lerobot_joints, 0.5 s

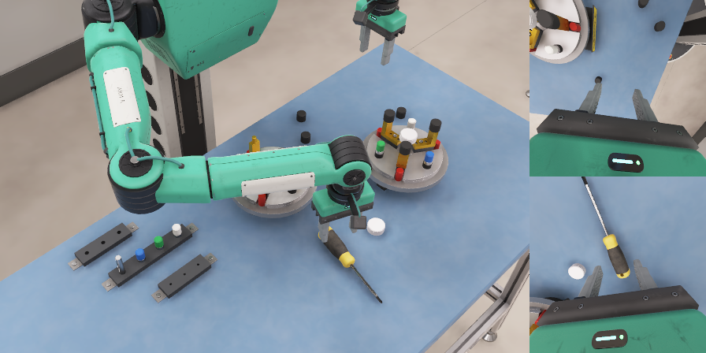R joints 81 28 -84 87 -98 91 -102, 643 -120 74, -1 0 -100, -35 -94 0, 56. L joints 111 61 -99 136 -77 89 -15, 394 239 198, 0 0 -100, -100 0 0, 56. Torso joints 625. Base. Camera 1135 -741 1116, -50 43 -75, 66 75 0
{"right_j1.pos": 80.9, "right_j2.pos": 28.5, "right_j3.pos": -84.0, "right_j4.pos": 86.9, "right_j5.pos": -98.0, "right_j6.pos": 91.3, "right_j7.pos": -101.8, "right_grip.pos": 51, "left_j1.pos": 110.8, "left_j2.pos": 60.7, "left_j3.pos": -99.0, "left_j4.pos": 135.9, "left_j5.pos": -76.7, "left_j6.pos": 89.2, "left_j7.pos": -15.5, "left_grip.pos": 51, "t1.pos": 625.0, "forward.pos": 0.0, "left.pos": 0.0, "turn_left.pos": 0.0}

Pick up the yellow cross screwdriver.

{"right_j1.pos": 80.8, "right_j2.pos": 27.0, "right_j3.pos": -84.8, "right_j4.pos": 83.2, "right_j5.pos": -98.3, "right_j6.pos": 90.0, "right_j7.pos": -115.3, "right_grip.pos": 51, "left_j1.pos": 110.8, "left_j2.pos": 60.7, "left_j3.pos": -98.9, "left_j4.pos": 135.9, "left_j5.pos": -76.7, "left_j6.pos": 89.1, "left_j7.pos": -15.5, "left_grip.pos": 51, "t1.pos": 625.0, "forward.pos": 0.1, "left.pos": -0.2, "turn_left.pos": 0.0}
